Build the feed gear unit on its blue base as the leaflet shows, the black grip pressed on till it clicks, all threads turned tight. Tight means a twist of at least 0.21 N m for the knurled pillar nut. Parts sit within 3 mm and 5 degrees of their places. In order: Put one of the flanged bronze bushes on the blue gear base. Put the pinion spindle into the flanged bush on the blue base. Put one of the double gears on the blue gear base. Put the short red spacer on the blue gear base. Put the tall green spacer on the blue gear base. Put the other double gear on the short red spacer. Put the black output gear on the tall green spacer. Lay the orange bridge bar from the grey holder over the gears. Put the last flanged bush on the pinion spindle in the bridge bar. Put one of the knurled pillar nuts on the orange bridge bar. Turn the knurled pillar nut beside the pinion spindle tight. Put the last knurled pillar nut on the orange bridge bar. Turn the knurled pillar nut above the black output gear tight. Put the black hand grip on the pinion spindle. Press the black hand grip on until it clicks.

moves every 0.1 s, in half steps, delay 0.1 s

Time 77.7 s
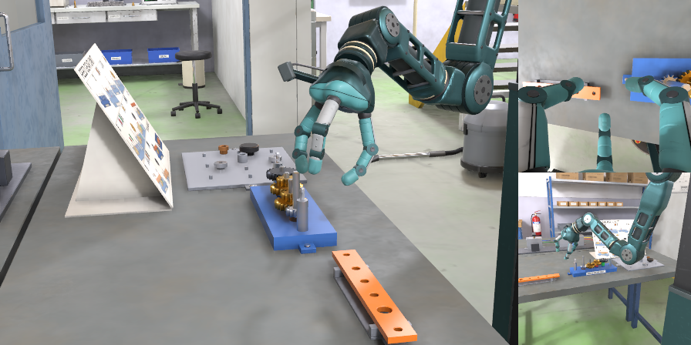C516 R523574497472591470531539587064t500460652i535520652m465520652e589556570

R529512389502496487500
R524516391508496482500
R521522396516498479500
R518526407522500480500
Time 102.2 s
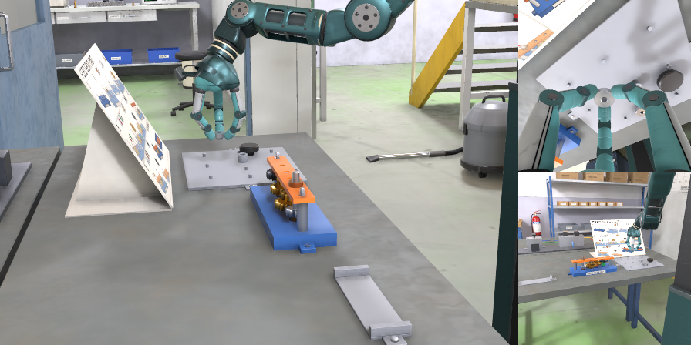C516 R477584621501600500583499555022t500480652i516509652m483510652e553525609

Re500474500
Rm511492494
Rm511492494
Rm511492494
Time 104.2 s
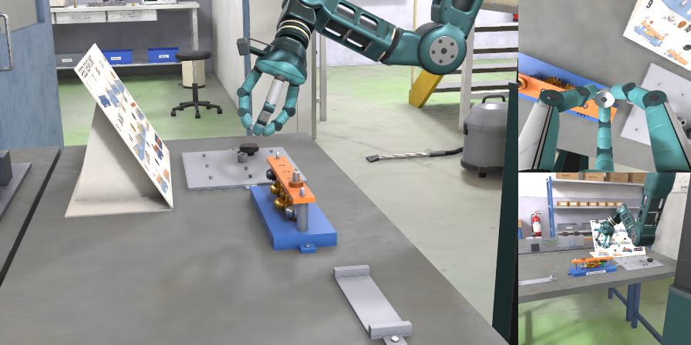C516 R500570557461592489484505599022t500481652i516509651m483510652e581541586

R538496394511444500500m514489491
R537500395511444498500m514488491
R535506394516444488500m514488492
R532512397521446478500m514488492
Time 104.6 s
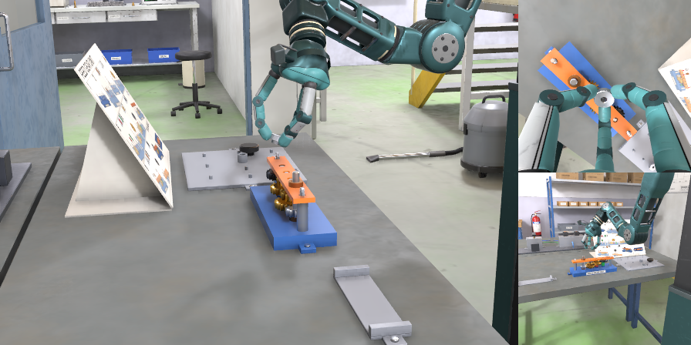C516 R508570533470594484444496583021t500480652i516509651m483510652e575538577

R526518410524454470500m514488492
R520524430525466466500m514488491
R512526454522478471500m514488491
R508524476516488479500m514488491
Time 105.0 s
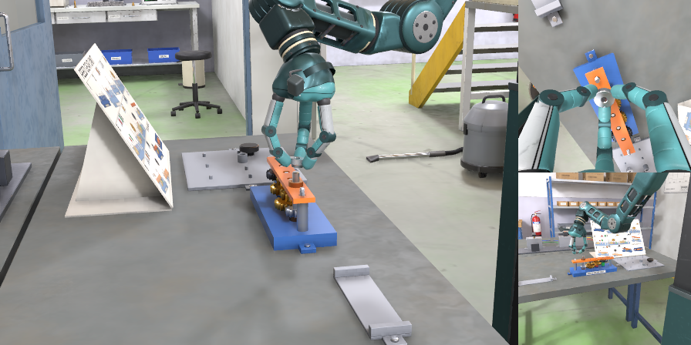C516 R513576517495600497423498564021t500480652i516509651m483510652e560525562

R505514493508496488500m514488492
R501504501m514488492
Rt499511495i490494495m512489493
Rt500509496i493495496m510491494
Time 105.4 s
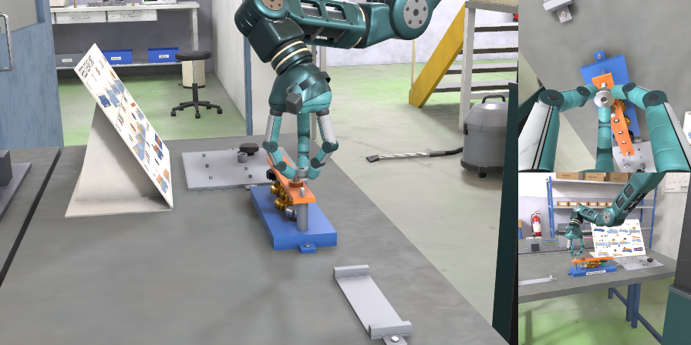C516 R514577517500600500422500562022t500480652i516509651m483510652e558522560

R500504500m510491494
R500516500m510491494
R501528501499498499500m510491494
R501528501m510490494
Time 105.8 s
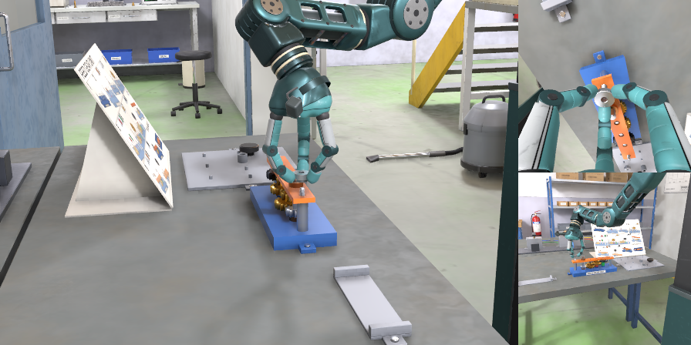C516 R514581517501600500421501562022t500480652i516509651m483510652e558522560

R499520501m510490494
R500510500m510490494
Rm510490494
Rt499510496i492495496m510490494
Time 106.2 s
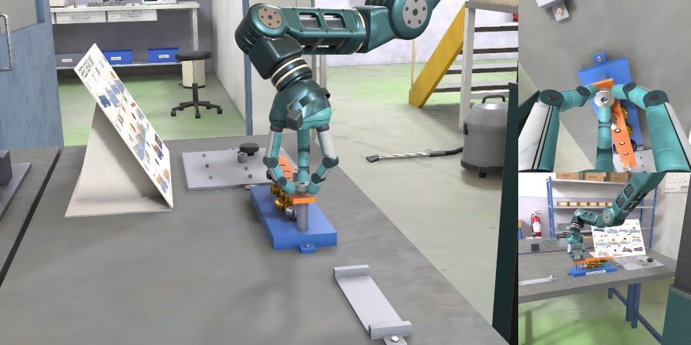C516 R514583517501600500421501561022t500480652i516509651m483510652e557522560

Rm510490494
R500500500500504500500m510490494
R500500500500528500500i492495496m510490494
R500502500499554499500i492495496m510490494
R499502501499578499500t499511495i491494495m511489493
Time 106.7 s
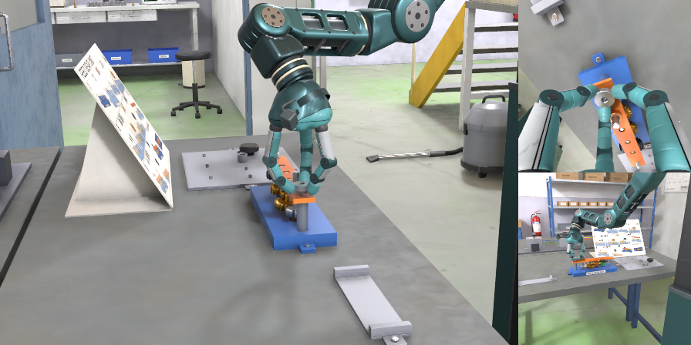C516 R514584517501600499435501576022t500480652i516509651m483510652e560525562

R499500501500596500500t499512495i489493495m513488493
R500500500500604500500t499513494i487492494m514487492
R500502500499604501500t499513494i488492494m514487492
R500502500499602501500t499513494m514487491
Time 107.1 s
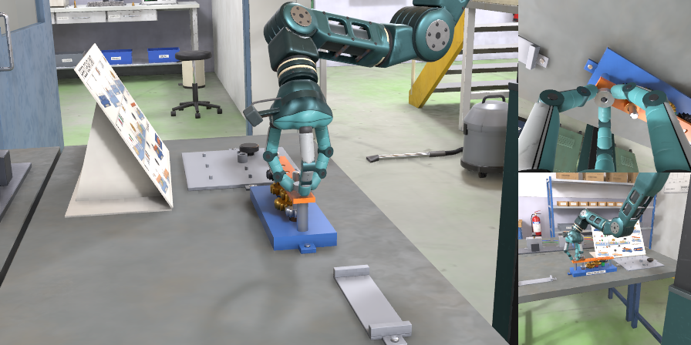C516 R514584517501600498505502600022t500481652i516509651m483510652e572534568

R500502500500600500500t499513494m514487491
R500502500500588500500t499513494m514487491
R499500499499572501500t499513494m514487492
R499500499499542501500t499511495i491494495m511489493
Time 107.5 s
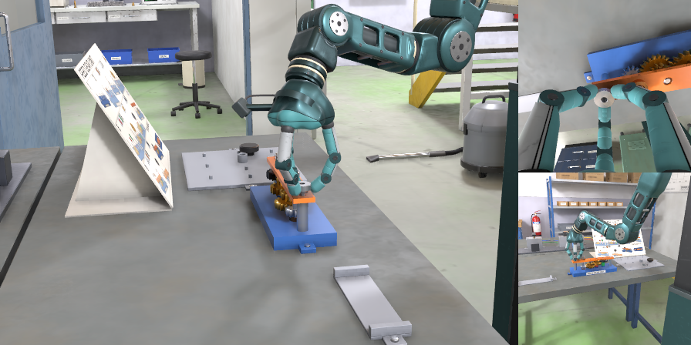C516 R514584517500600498565502576022t500481652i516509651m483510652e580538568

Rt499512494i489493494m513488492
R497500500500502500500t499513494i488493494m514487491
Rt499513494m514487491
Rt500510496i491494496m511490494
R497500500501498501500t500503499i497498499m504496499
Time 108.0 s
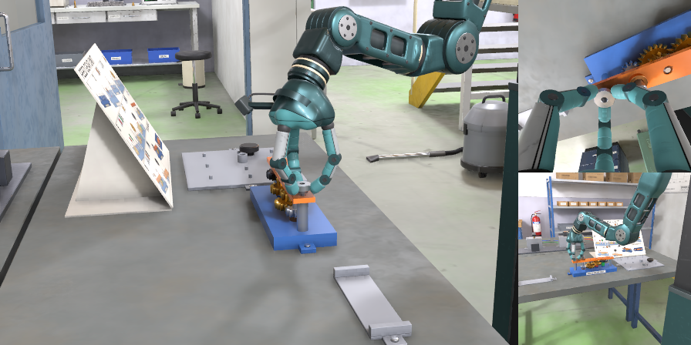C516 R514584517499600497570503571022t500481652i516509652m483510652e580538568

R497500500500492500500t500499500i501500500m499500500
R499502499501474499500t500499500
R499502499501452499500t500498499i501501499m499501499
R500500500501420499500t500498500i502501500m498501500
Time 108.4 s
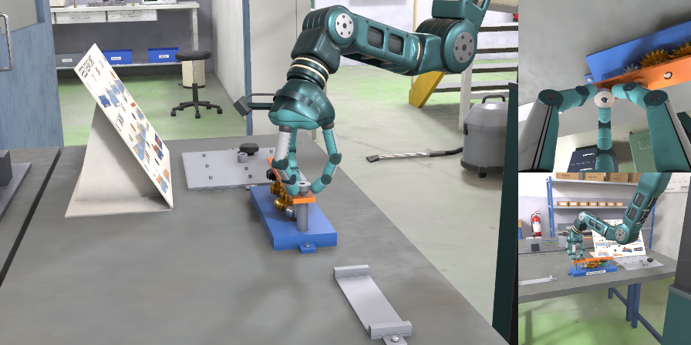C516 R514584517500600498555502583026t500479652i518510652m481511652e578537568

R500500500503396500500t500497500i502501500m498501500
R500498500501386501500t500498500i502501500
R499498501500384500500i502501500
R497498500500384500500t500499500m499501500
